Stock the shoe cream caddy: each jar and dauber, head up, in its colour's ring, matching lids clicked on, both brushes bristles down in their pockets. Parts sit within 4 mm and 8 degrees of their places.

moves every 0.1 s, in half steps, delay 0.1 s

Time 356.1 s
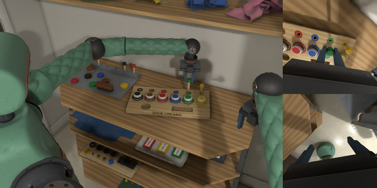C537 R588675411500600500554500416110e567670297 L557716556500600500598500481024e429654555

hold
L497496500
hold
hold
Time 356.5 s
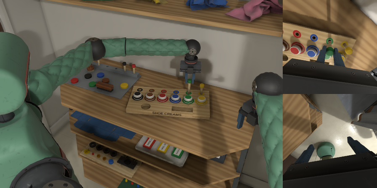C537 R588675411500600500553500415110e567670297 L557716556500600500598500481024e429654555

L498498501
L497498502
hold
hold
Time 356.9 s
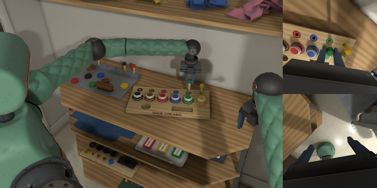C537 R588675411500600500553500416110e567670297 L557716557500600500598500481024e429654555

hold
L496498501
L495502504
L496506505
L498510504
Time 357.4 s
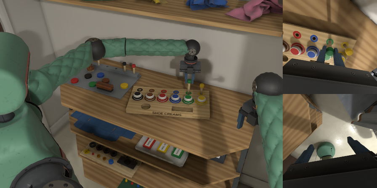C537 R588675411500600500554500416110e567670297 L557717557500600500598500481024e429655555

L498510501
L497510500
L497496500
hold
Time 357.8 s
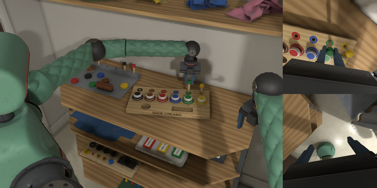C537 R588675411500600500554500416110e567670297 L557719557500600500598500481024e429656555

hold
hold
hold
hold
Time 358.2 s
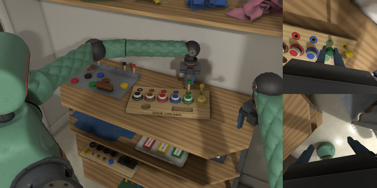C537 R588675411500600500554500416110e567670297 L557719558500600500598500481024e429656555

hold
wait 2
L499496498
L496492498
L496490495
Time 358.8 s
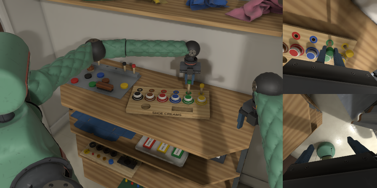C537 R588675411500600500553500416110e567670297 L557718557500600500598500481024e429655555

L497492492
L498496491
L496502495
L496508498
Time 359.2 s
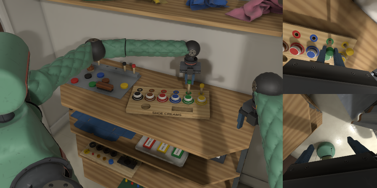C537 R588675411500600500553500416110e567670297 L557718556500600500598500481024e429655555

L497510500
L497510500
L497508500
L497510500
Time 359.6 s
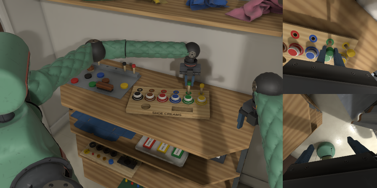C537 R588675411500600500553500416110e567670297 L557721556500600500598500481024e429657555

L498508501
L498508501500500500510
L499504498
hold
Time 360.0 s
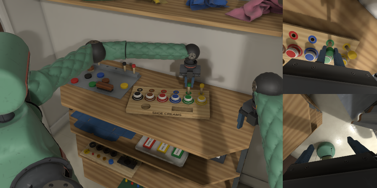C537 R588675411500600500554500416110e567670297 L557723556500600500598500481034e429658554

hold
hold
hold
hold
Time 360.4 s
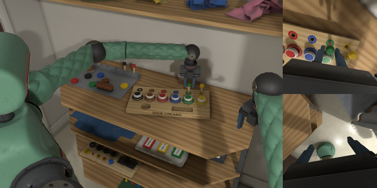C537 R588675411500600500554500416110e567670297 L557723556500600500598500481034e429658554

hold
L497490500
L497480500
L497470500
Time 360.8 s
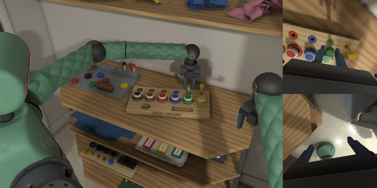C537 R588675411500600500553500416110e567670297 L557721556500600500598500481034e429657554

L494466502500500500505
L475458514
L454454528e474484512
L425464547e444484523
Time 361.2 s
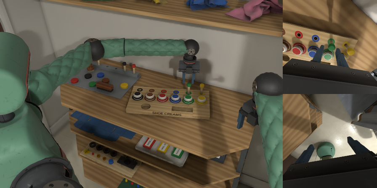C537 R588675411500600500554500416110e567670297 L552714559500600501598500481039e424654557

L408480558e431494525
L397490567e421502526
L398492564e426504522
L401492564e421502518
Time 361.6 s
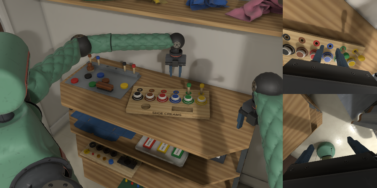C537 R588674411500600500553500415110e567670297 L533711571500600500598500481039e406652563

L401490564e424498516
L399490563
L401492561
L398494564500498500500
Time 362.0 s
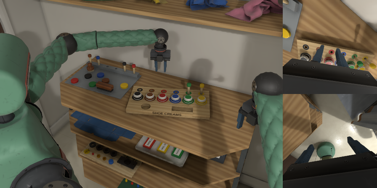C537 R588674411500600500553500416110e567671298 L513710585500600500598500481039e387651567

L398494564e430500504
L399494563e433498501
L399494563e437494501
L401498561e438500498
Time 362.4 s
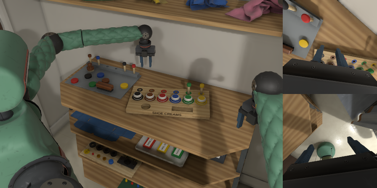C537 R588675411500600500553500416110e566670297 L493710598501600500598499482039e369650567

L401494564e442500497
L398494564e446498496
L398498561e444500493
L401496561e448498492
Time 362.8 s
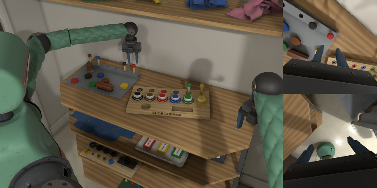C537 R588674411500600500553500416110e567670297 L472710612501600500598499482039e353649566

L399498563
L401498561
L401500561
L399500563
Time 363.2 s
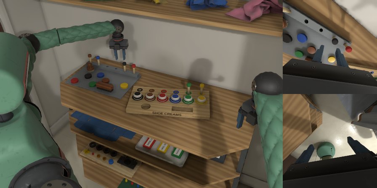C537 R588674411500600500553500416110e567670298 L452710625501600500598499482039e340648563

L398500564
L399500563
L399502563e478496494
L401502561e479494493
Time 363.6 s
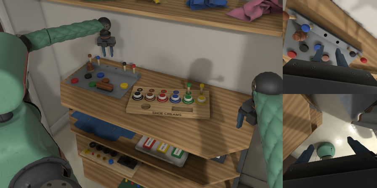C537 R588674411500600500553500416110e567670297 L431711639501600500598499482039e330648561

L404502559
L424512546
L450520531
L479516512
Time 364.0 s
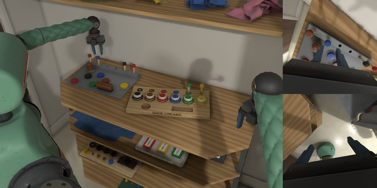C537 R588674411500600500553500415110e567670297 L416714649501600500598499482039e326647559

L491504502
hold
hold
hold
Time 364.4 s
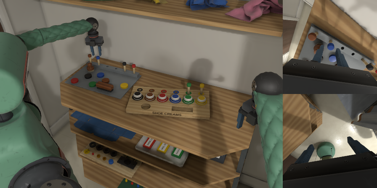C537 R588675411500600500554500416110e567670297 L415715649500600500598500482039e325647559

hold
L500494497
L502494496
hold
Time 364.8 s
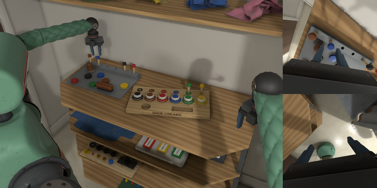C537 R588675411500600500554500416110e567670297 L415715649500600500598500482039e325647559

hold
hold
L502506499
L504518499
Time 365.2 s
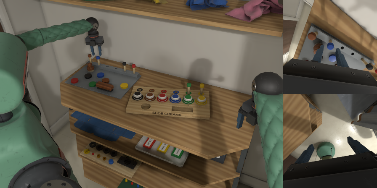C537 R588674411500600500553500416110e567670297 L415716649501600500598500482039e326647559

L504530499
L500532497
L500526497
L500514497
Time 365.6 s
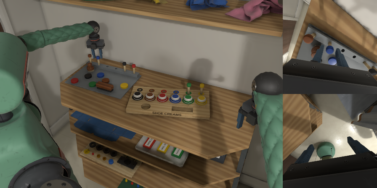C537 R588675411500600500554500416110e567670297 L416723650500600500598500482039e327649559

L499504496
hold
hold
L500496497500500500481
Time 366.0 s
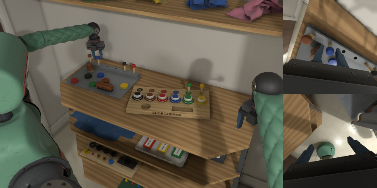C537 R588674411500600500553500416110e567670297 L416724649500600500598500482039e327649559

hold
hold
L499496498
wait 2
L499486498
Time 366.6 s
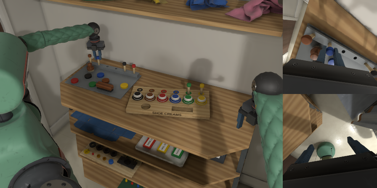C537 R588675411500600500553500416110e567670297 L416724650501600500598500482024e327649559

L499474498
L500462497
L504456492
L523454477
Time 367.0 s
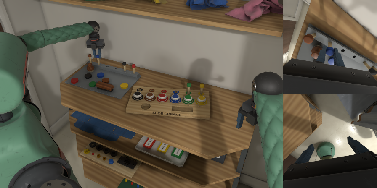C537 R588674411500600500554500416110e567670297 L416719650500600500598500482024e326648559

L546458462
L570470443
L583482431e539498515
L588490424
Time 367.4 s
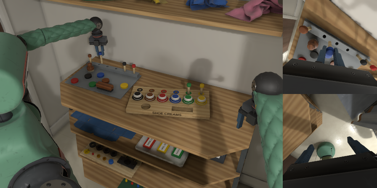C537 R588674411500600500553500415110e566670297 L426712641500600500598500482024e329647560

L588488422
L586490421
L586490418
L584492420
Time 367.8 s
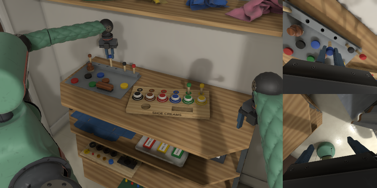C537 R588675411500600500554500416110e567670298 L445711626500600500598500482024e335648562

L584492420e561506516
L586494418e562504515
L586492418e571504516
L584494420e572506515
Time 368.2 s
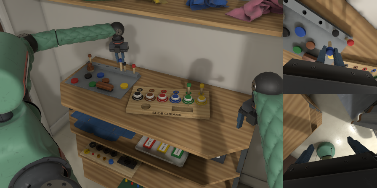C537 R588674411500600500554500416110e567670297 L462710610500600500598500482024e344648564

L589494419
L587496423500500500500
L588498422
L589500426
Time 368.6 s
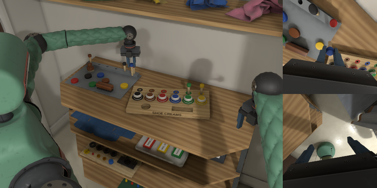C537 R588674411500600500553500416110e567670298 L480710594500600500598500482024e358650567

L591500427e596508507
L593500428e599506504
L594498432e601508500
L597500435e609512497
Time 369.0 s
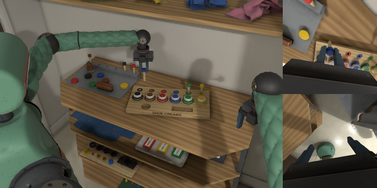C537 R588675411500600500554500416110e567671298 L499711579500600500598500482024e374651567

L601500437
L600504443
L604502448
L603502453
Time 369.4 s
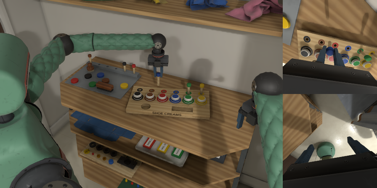C537 R588675411500600500554500416110e567671298 L520712567500600500598500482024e395653565

L601504457e620508473
L575516470
L545526483
L516522495
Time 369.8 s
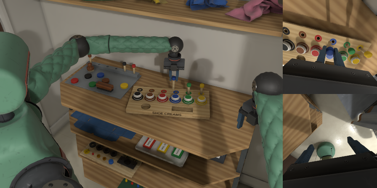C537 R588675411500600500554500416110e567670298 L538715560500600500598501482024e411654561

hold
hold
hold
hold
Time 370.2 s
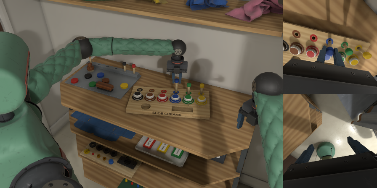C537 R588674411500600500553500415110e566670297 L539717560500600500598500482024e412655561

L499498498
L497500500
hold
hold
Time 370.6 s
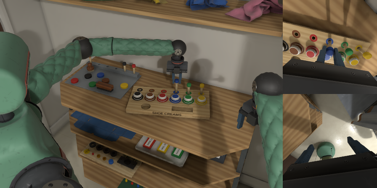C537 R588675411500600500553500415110e567670297 L539718560500600500598500482024e412655561

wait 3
L497498500
L497500500
L497504500
L499508498
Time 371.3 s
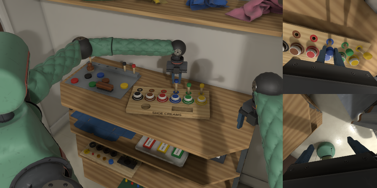C537 R588675411500600500553500416110e567670297 L539718560500600500598500482024e412656561

L499510498
L499510498
L497508500
L497508500
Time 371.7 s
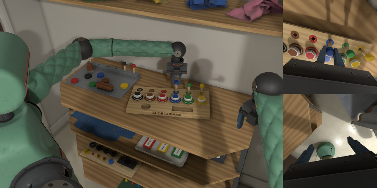C537 R588675411500600500553500416110e567670297 L539721560500600500598500482024e412657561

L497508500
L499508498500500500510
L499506498
hold
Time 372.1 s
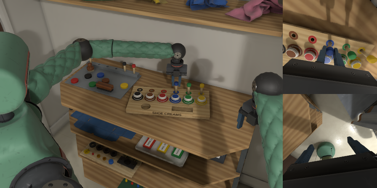C537 R588675411500600500554500416110e567670297 L539723560500600500598500482024e412658561

hold
hold
hold
hold
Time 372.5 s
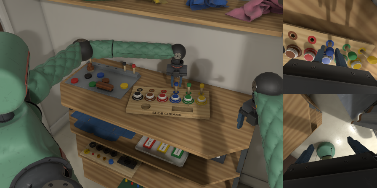C537 R588675411500600500554500416110e567670297 L539723560500600500598500482034e412658561

hold
hold
hold
hold
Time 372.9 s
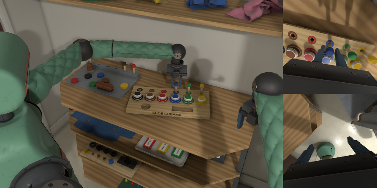C537 R588675411500600500553500416110e567670297 L539723560500600500598500482034e412658561

hold
hold
hold
hold
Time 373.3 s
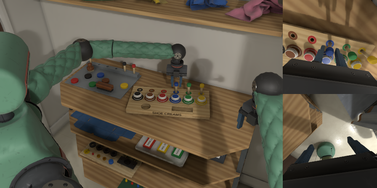C537 R588675411500600500553500416110e567670297 L539723560500600500598500482034e412658561

L497488500
L497480500
L499468498
L496464501500500500505
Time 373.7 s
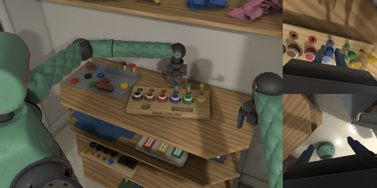C537 R588675411500600500554500416110e567670297 L539721560500600500598500482034e412657561

L478458517e497486502
L455458540e479482509
L434466559e457484513
L418478571
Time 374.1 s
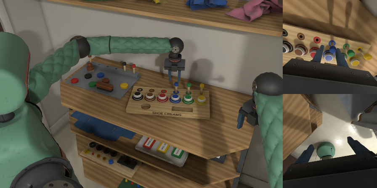C537 R588675411500600500554500416110e567670297 L534713565500600500598500482039e404652564

L413486577
L412490578
L413492577
L412492578501502502500e444498506
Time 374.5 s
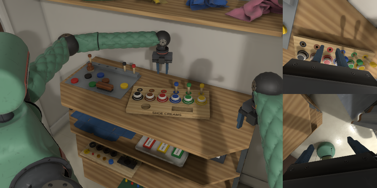C537 R588674411500600500553500415110e567670297 L516711581500600500598500482039e387652566

L413494574e448492505
L415496573
L412500578
L413498577
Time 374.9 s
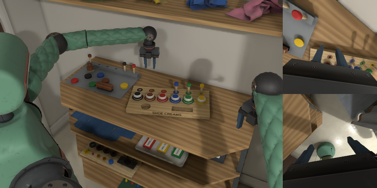C537 R588675411500600500554500416110e567671298 L499711597500600500598500481039e373651567

L413502574e462500499
L418504571e466498498
L436510557
L452516539
